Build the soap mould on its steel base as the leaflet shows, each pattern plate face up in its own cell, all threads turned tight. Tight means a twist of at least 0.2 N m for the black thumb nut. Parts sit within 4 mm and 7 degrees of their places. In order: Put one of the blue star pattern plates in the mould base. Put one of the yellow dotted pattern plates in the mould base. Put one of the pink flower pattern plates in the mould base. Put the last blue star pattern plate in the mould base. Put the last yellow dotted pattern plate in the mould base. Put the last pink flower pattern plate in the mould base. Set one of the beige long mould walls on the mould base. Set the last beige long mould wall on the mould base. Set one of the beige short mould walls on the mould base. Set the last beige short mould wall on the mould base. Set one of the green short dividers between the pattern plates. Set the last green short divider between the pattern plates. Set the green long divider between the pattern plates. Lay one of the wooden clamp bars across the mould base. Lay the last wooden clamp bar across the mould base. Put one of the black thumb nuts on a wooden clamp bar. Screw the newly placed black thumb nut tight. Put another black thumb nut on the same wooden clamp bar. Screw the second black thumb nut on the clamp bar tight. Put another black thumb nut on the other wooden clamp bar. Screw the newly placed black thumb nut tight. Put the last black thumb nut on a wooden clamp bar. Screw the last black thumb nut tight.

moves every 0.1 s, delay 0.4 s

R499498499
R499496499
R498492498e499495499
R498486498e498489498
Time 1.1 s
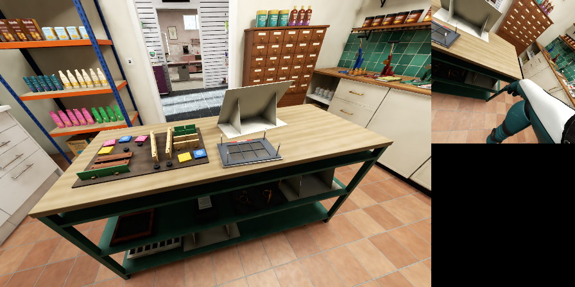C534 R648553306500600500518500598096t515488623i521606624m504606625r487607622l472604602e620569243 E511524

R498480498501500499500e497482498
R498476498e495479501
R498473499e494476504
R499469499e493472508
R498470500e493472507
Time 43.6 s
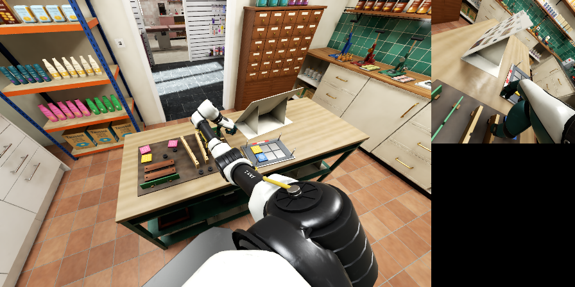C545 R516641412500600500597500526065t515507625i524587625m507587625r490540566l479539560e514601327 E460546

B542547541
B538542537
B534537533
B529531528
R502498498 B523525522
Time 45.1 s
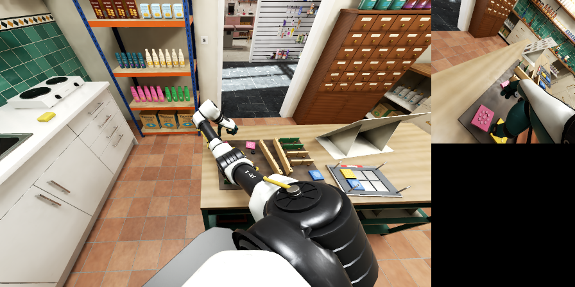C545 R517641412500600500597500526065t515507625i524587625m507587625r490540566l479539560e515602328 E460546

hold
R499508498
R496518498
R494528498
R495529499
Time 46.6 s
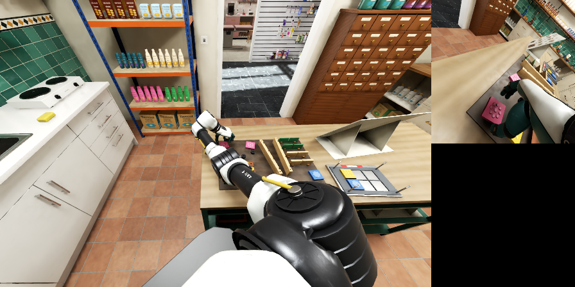C545 R514656412500600500597500526065t515507625i524587625m507587625r490540566l479539560e511601327 E460546

R500514498
R499508498
R500502498
hold
Rt500505500i500493500m499494500
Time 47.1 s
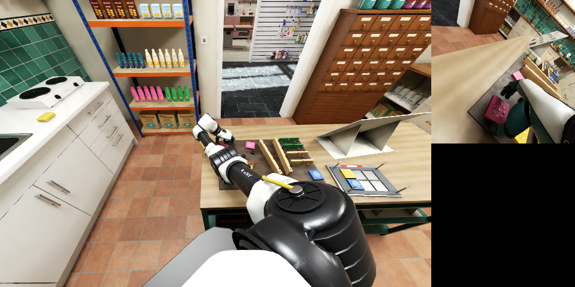C545 R515663412500600500597500525065t515507625i524587625m507587625r490540566l479539560e509598328 E460546

Rt500511500i500488500m499488500
Rt500501500i500497500m500496500
Rt500504500i500499500m500499500r500500499l500500499
Rt500510499i500498500m500498499r500500497l500500498
Rt501515498i499494499m500494498l501500497
Rr500500497
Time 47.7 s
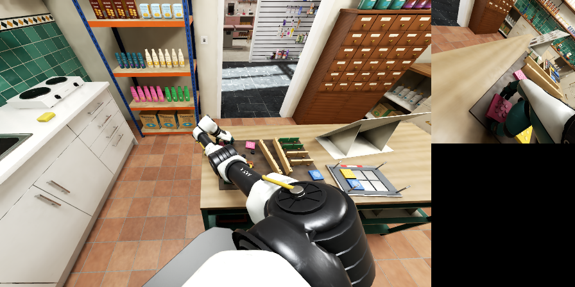C545 R514664412500600500597500525055t515511625i524581625m506581626r490540566l479539560e509598329 E460546

Rt501514498i499491499m500491498r500500497l501501497
hold
Rr500500497l500500498
Rm500492499l500500498
Rr500501497l500500498
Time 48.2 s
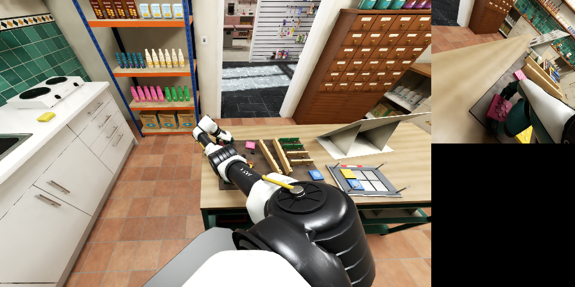C545 R515664412500600500597500525051t515514624i523580625m506580625r490540562l479539557e509598329 E460546

hold
Rr500501498l500501498
R500493498
R500485498
R500473498t500515498r500501499l500501499
R501463498
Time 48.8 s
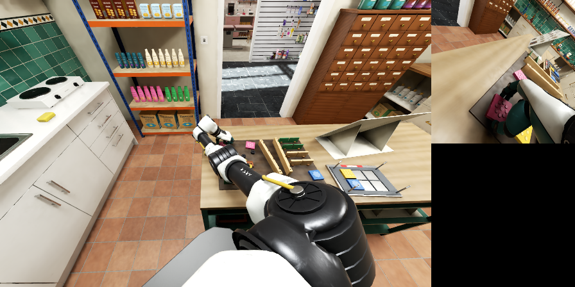C545 R515664412500600500597500525051t515513624i523579625m506580625r490541558l479540553e509598328 E460546

R503455498
R509451497500498500500r499501499
R522460496499495500500
R541477493499491500500
R556491492500488500500
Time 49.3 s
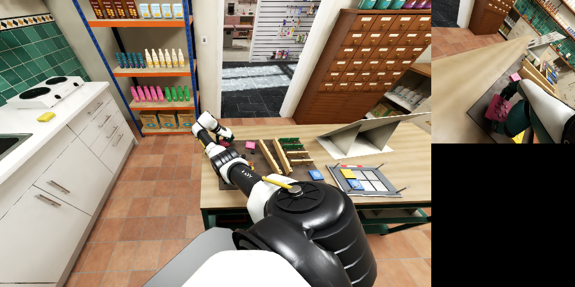C545 R514653412500600500597500525051t515513624i523579625m506580625r490542556l478541551e512601327 E460546

R561497491500486500500
R557497491500486500500
R550497491500488500500
R538497493500491500500
R528497495500493500500
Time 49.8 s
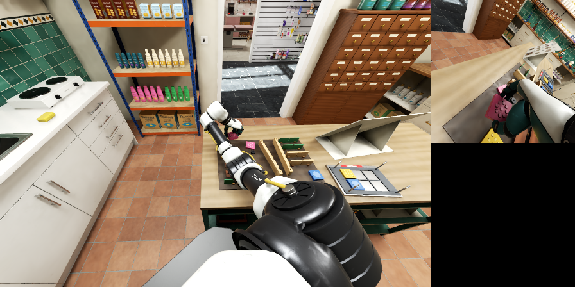C545 R529641410500600500594500535051t515513624i523579625m506580625r490543556l478541551e529607325 E460546

R516498497500496500500
R507498498
R501498499
hold
hold
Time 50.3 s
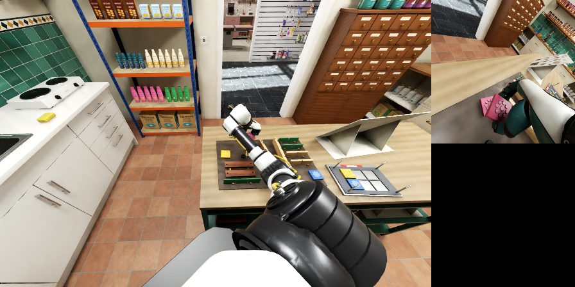C545 R551641407500600500585500552051t515513624i523579625m506580625r490543556l478541551e557608319 E460546

hold
hold
B499498497
B497493491
B494488484
B491483477
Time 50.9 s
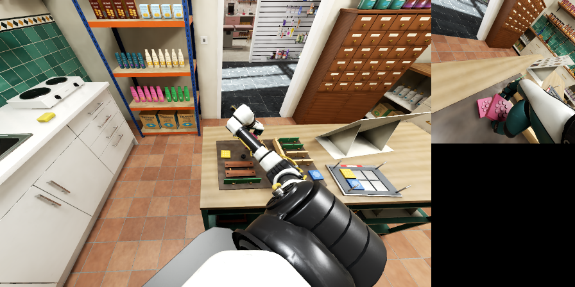C545 R553640407500600500585500553051t515513624i523579625m506580625r490543556l478541551e560607319 E460546

B488478471
B485474465
B483471459
B482468454
B480465451
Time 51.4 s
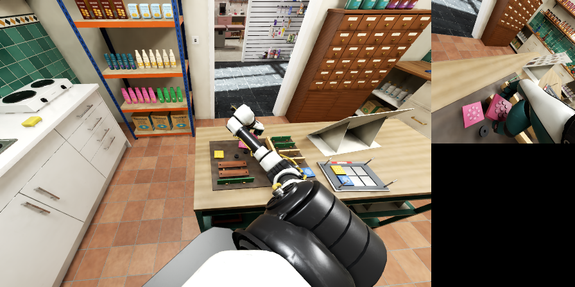C545 R554641407500600500585500553051t515513624i523579625m506580625r490543556l478541551e560606319 E460546

B479463449
B478461447
B478461446
B477461446
B478462447
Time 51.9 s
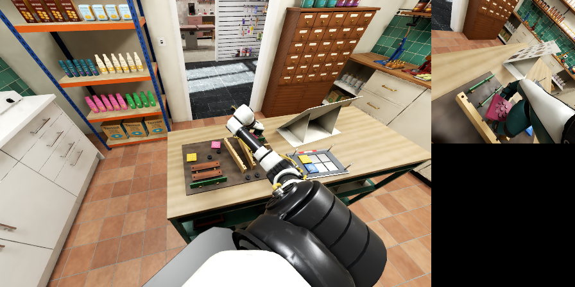C545 R553641407500600500585500553051t515513624i523579625m506580625r490543556l478541551e557607319 E460546

B479463449
B480465451
B482468455
B484471460
B486474464
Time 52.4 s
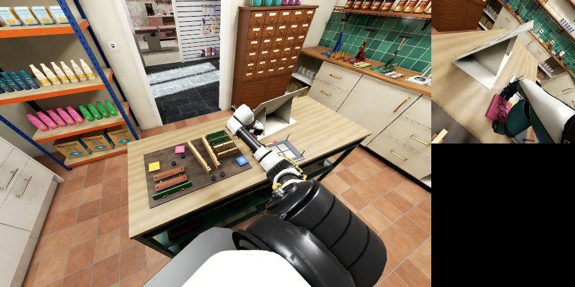C545 R553641407500600500585500553051t515513624i523579625m506580625r490543556l478541551e556607319 E460546

B488478470
B491483476
Rt502515498i500492499 B493487483
B496493490
hold
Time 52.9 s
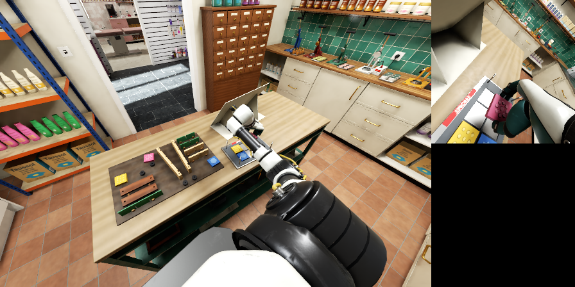C545 R552640407499600500585501553051t515513624i523579625m506580625r490543556l478541551e557607319 E460546

hold
hold
hold
hold
hold
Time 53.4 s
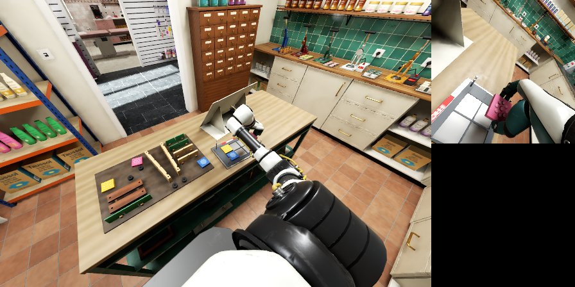C545 R552640407500600500585501553051t516513624i524579625m506580625r490543556l478541551e560607319 E460546

hold
hold
R502509497
R504522496500501499500
R504534496
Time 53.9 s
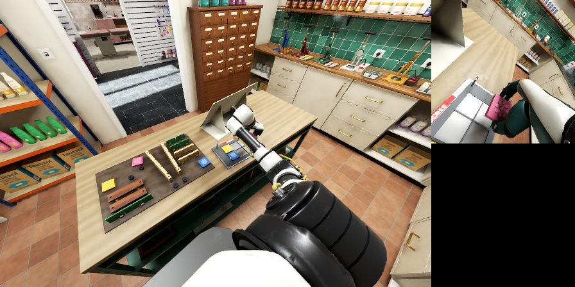C545 R553641407500600500585500553051t516513624i524579625m506580625r490543556l478541551e560607319 E460546

R501535499501501500500
R500530499
R499521499
R499510499
hold
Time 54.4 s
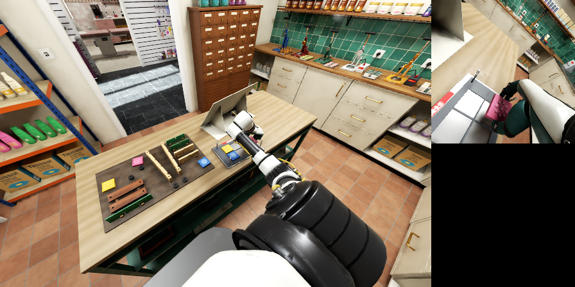C545 R554652407500600500585500553051t516513624i524579625m507580625r490543556l478541551e558610316 E460546

hold
Rt500515498
hold
hold
R500499498
R499501498
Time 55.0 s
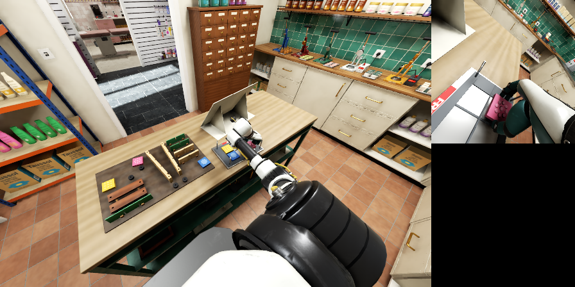C545 R554658407500600500585500552051t516513624i524579625m507580625r490543556l478541551e556612315 E460546

R499505498
R499508499
R500507499
R500505499
R500502499
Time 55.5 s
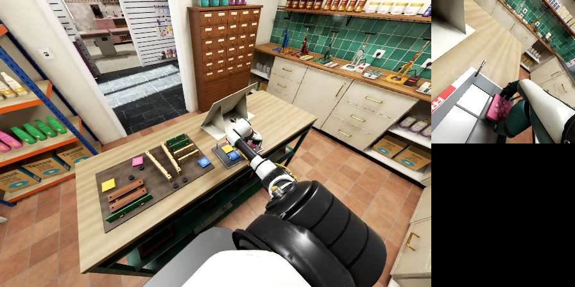C545 R554659407500600500585500552051t515513624i524579625m507580625r490543556l478541551e556612315 E460546

hold
hold
hold
R499499499
hold
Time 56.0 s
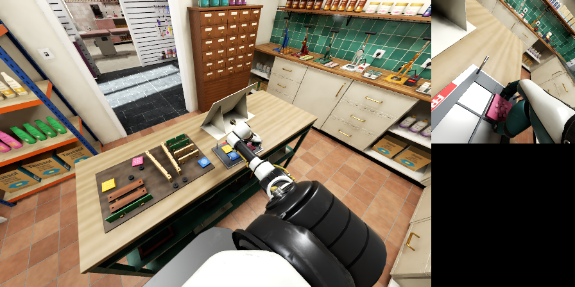C545 R554662407500600500585500552051t515513624i524579625m507579625r490543556l478541551e555613314 E460546

hold
Rt500508500i500496500m500496500
Rt500499500i500499500m500499500
Rt500498500i500502500m500502500
Rt500497500i500505500m500505500
Rt500495500i500507500m500507500r500499502l500499501
Rm500508500r501497503l501497503
Rt500498500m500507500r500498506l501498505
Rm500506500r500499504
R500492499r500500503
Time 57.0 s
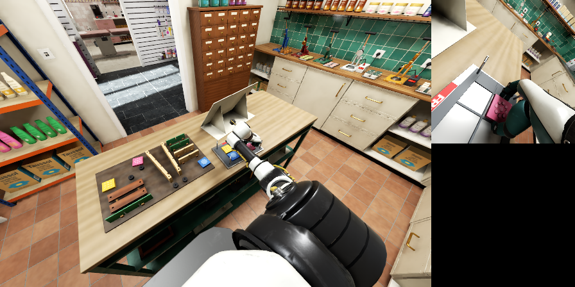C545 R554662407500600500585500552057t515510624i524583625m506581625r490543556l478541551e555613314 E460546

R500479499m500503501r500500502l500501503
R499463500m500499501r500500502
R499451499m500497500r500500502l500500502
R488452494499499500500m500497500r500500502l500500501
R469464486499498500500r500500502
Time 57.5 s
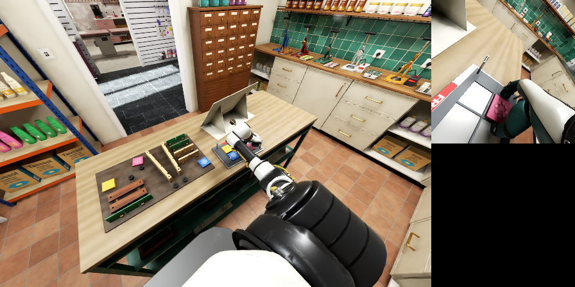C545 R554662406500600500585500552066t515507624i524586625m506589625r490540562l479539556e555613314 E460546

R463480485m500499500r500500502l501500501
R475491490500499500500
hold
hold
hold
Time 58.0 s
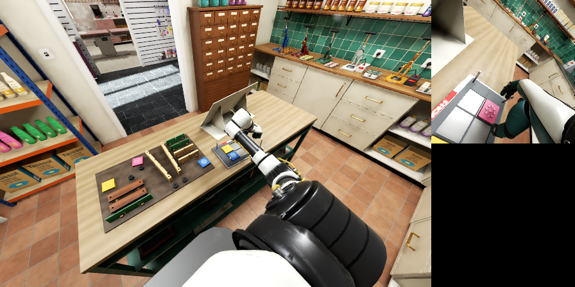C545 R549643405500600500585500553065t515507624i524587625m506587625r490540565l478540559e558609317 E460546

hold
hold
hold
R498497499
hold
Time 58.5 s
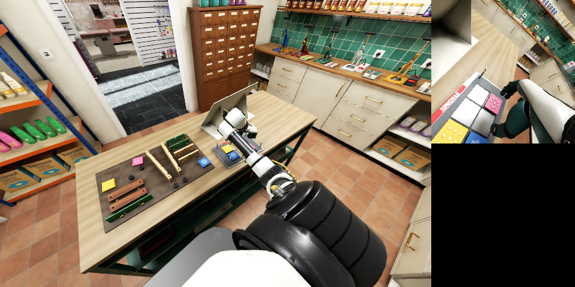C545 R544641402500600500584500554065t515507624i524587625m506587625r490540566l479539559e555611316 E460546

hold
hold
R476499489500498500500
R453499480500497500500
R436498473500496500500
R436498474500497500500
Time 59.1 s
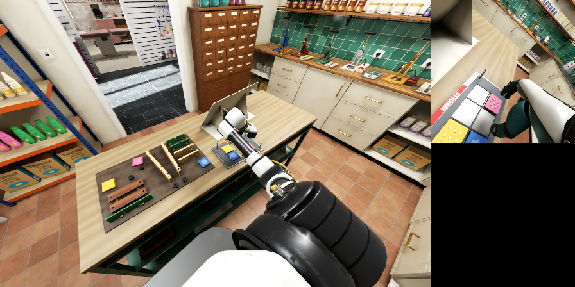C545 R543641402500600500584500554065t515507624i524587625m506587625r490540566l479539559e554611316 E460546

R437499474500497500500
R438499474500497500500
R439499474500496500500
R440499475500496500500
R442503476500497500500
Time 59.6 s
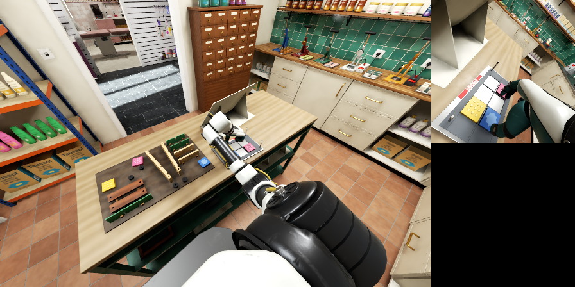C545 R523641394500600500582500558065t515507624i524587625m506587625r490540566l479539559e537619311 E460546

R447510477500497500500
R465523484
R484534492
R498535497
R501526499
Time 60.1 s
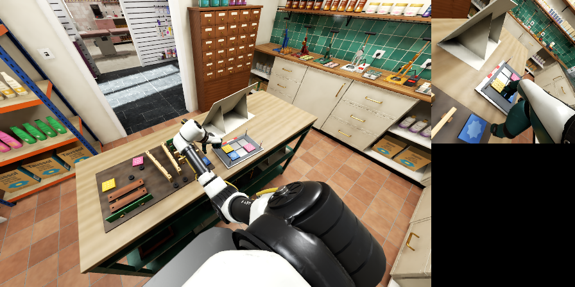C545 R493642382500600500578500562065t515507624i524587625m506587625r490540566l479539559e509622300 E460546

R500513499500500501500
hold
hold
hold
hold
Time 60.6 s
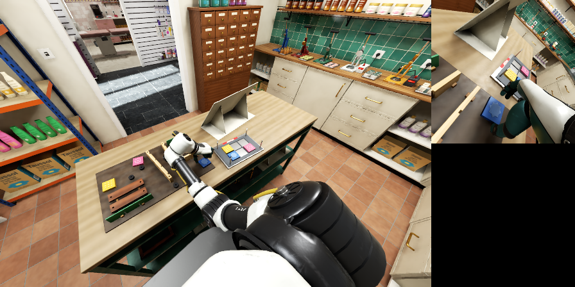C545 R484656378501600500577500563065t515507624i524587625m506587625r490540566l479539559e505623294 E460546

hold
hold
hold
R501498499
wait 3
R503506500
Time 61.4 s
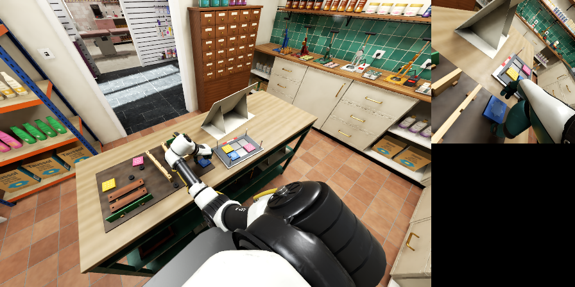C545 R484657378500600500577500563065t515507624i524587625m506587625r490540566l479539559e505623294 E460546

R505514501
R505519500
R502515500
R500509499
hold
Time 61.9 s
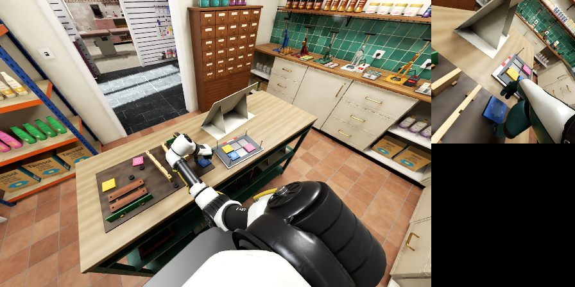C545 R485659378500600500577500563065t515507624i524587625m506587625r490540566l479539559e505623294 E460546

hold
Rt500506500i500493500m500494500
Rt500502500i499498500m500499500
Rt500507500i499496500m500497500r500500499l500500499
Rt500504500i500495500m500495500r500501500l500499500
Rt500504500m500495500r500500501
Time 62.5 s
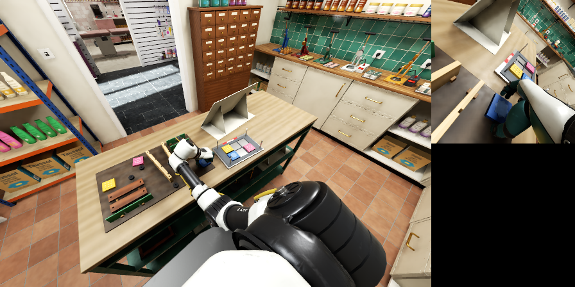C545 R486664379500600500577500563065t515507624i524587625m506587625r490540566l479539559e507624294 E460546

Rt500499500i500501500m500495500r500500501
Rt500504500i500499500m500499500
Rt500510499i499496500m500497499r500500497l500501498
Rt501516498i499493499m500495498l501500497
Rm500494498r500500497l501500497
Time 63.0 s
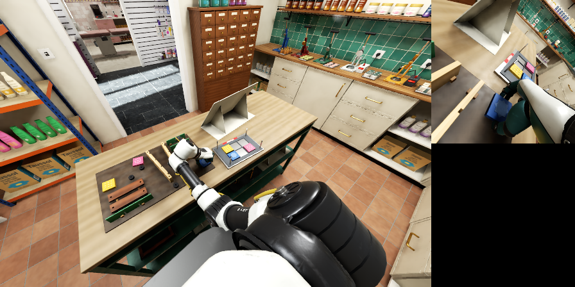C545 R485664379500600500577500563053t515512625i524580625m506581625r490540566l479539559e507624294 E460546

Rt501515498i500492499m500492499r500500497l501501497
Rr500500497l501500497
Rr500500497l500500498
Rr500500497l500500498
hold
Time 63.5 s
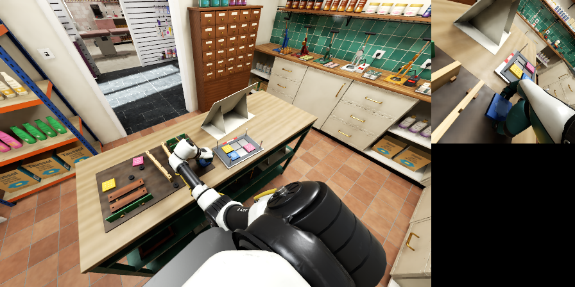C545 R486664379500600500577500563051t515514624i523580625m506580625r490540563l479539557e507624294 E460546

Rr500501497l500501498
hold
hold
R500488498r499501499l500501499
R500476498
R500460499
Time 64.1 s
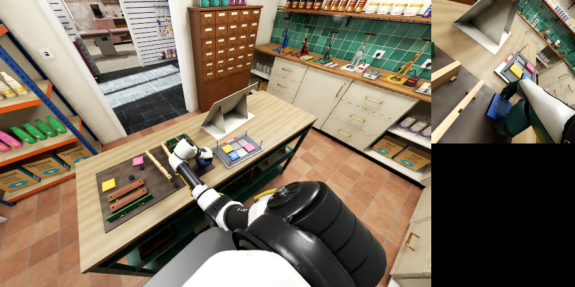C545 R486664379500600500577500563051t515514624i524580625m507580625r491540558l479540553e507624294 E460546

R502452500r500502499l500501499
R511450507
R524458515500501499500
R540473526500503500500
R551488533500504500500
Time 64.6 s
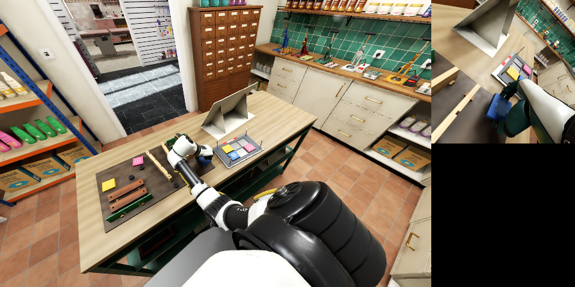C545 R486657378500600500577500563051t515514624i524580625m507580625r490541557l478541551e506623294 E460546

R558496538500504500500
R558498538500503500500
R557497537501503500500
R556497536501503500500
R557497537501504499500
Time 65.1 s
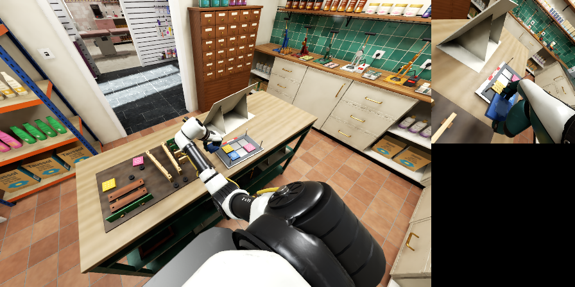C545 R502641390500600500580500561051t515514624i524580625m507580625r490543556l478542550e520619309 E460546

R557498537500504499500
R553504534500503500500
R546513530501503500500
R529527518
R512536506
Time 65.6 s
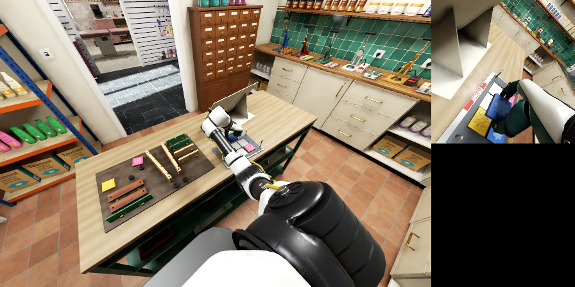C545 R528641407500600500583500557051t515514624i524580625m507580625r490543556l478542550e535613320 E460546

R500536498
R498527497
R498515498
hold
hold
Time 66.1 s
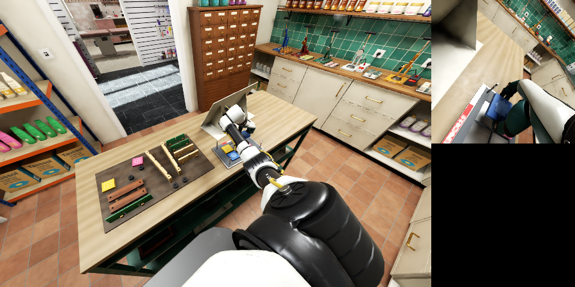C545 R546650420500600500585501553051t515514624i524580625m507580625r490543556l478542550e540606326 E460546

R500498498
hold
hold
hold
R500498498
R500500497500501500500
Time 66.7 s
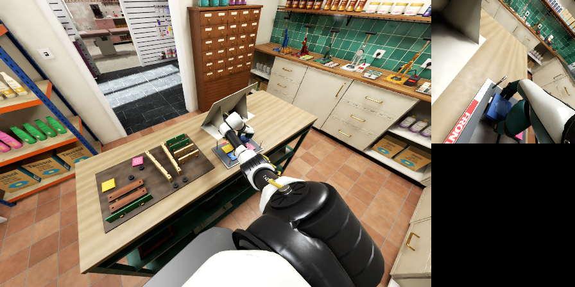C545 R546658420500600500585500553051t515514624i524580625m507580625r490543556l478542550e538607325 E460546

R500504497
R500508498
R500508499
R500505499
R499501498
R499499498
hold
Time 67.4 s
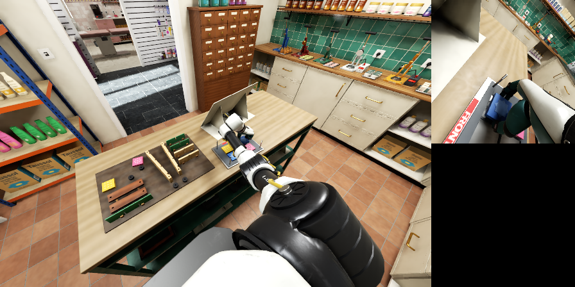C545 R546661419500600500585500552051t515514624i524580625m507580625r490543556l478542550e537607325 E460546

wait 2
R499499498t502511499i499494500m499494499
Rt501504500i500498500m500498500
Rt500499500i500501500m500501500
Rt499497500i500503500m500503500
Rt499495500i500505500m500505500
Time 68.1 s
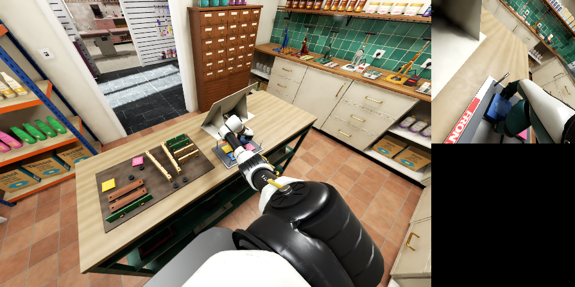C545 R546662419501600500585499552051t515514624i524580625m507580625r490543556l478542550e536607325 E460546

Rt499494500i500506500m500507500r500498504l500498504
Rt500496500i500503500m500507500r500499503l500499503
Rm500507500r500498507l501498505
R500496499r500500504l501499502
R500485498m500503501r500500504l500500502
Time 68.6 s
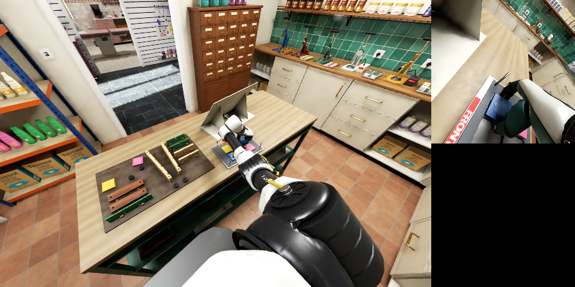C545 R546662419500600500585499552057t515510624i524583625m506582625r490543556l478542550e536607325 E460546

R500470498m500500501r500500502l500500502
R500454498m500497500r500500502
R495447498500498500500r500500502l500500502
R476456494500491500500l500500502
R454472490500483500500r500499501
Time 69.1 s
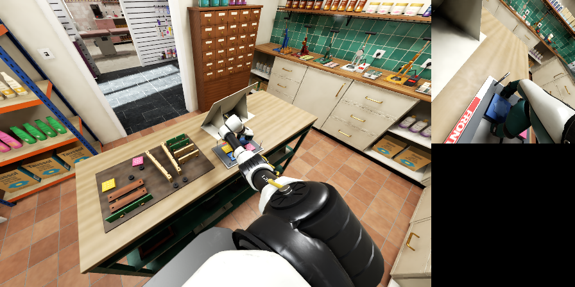C545 R546661419500600500585500552066t515507624i524586625m506590625r490541563l478540556e537607325 E460546

R438488487499478500500
R433495487499476500500
R432498487500475500500l501499501
R433499487500475501500
R433498486500474501500
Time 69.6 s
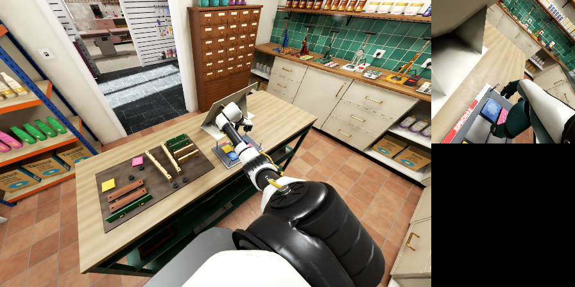C545 R537642417500600501579499562065t515506624i524586625m506587625r490541566l478540559e539608324 E460546

R433498486500474501500
R433498486500475500500
R432498486500475500500
R433498486501475500500
R434498486501475501500
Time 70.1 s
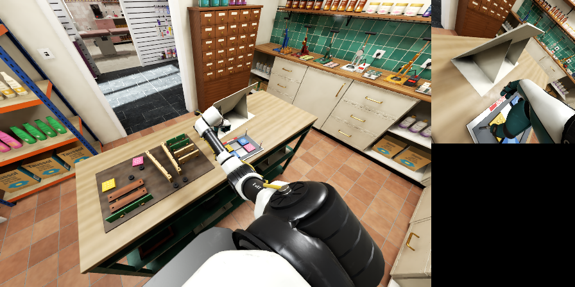C545 R504641411500600500546500589065t515506624i524586625m506587625r490540566l479539560e524614318 E460546

R440498488500478501500
R447498489500480501500
R460498491500485501500
R473498493500490501500
R486498496500495500500
